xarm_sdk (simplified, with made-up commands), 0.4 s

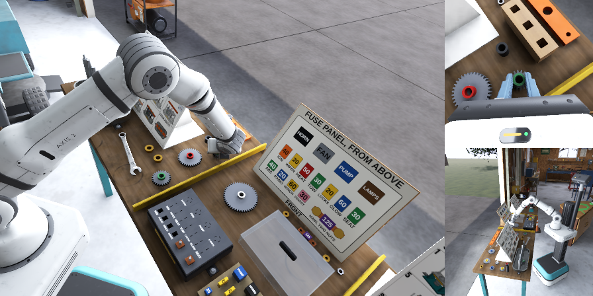R 592 -364 30, 54 21 -82, 36 -93 0, 25. Base. Camera -120 -456 774, 70 8 -71, 24 -96 13
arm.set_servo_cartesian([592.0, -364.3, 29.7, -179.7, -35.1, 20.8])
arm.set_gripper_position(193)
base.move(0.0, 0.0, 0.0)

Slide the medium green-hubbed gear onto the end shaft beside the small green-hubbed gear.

arm.set_servo_cartesian([541.9, -340.8, 105.1, -179.8, -35.1, 19.8])
arm.set_gripper_position(0)
base.move(0.2, 0.0, 0.0)
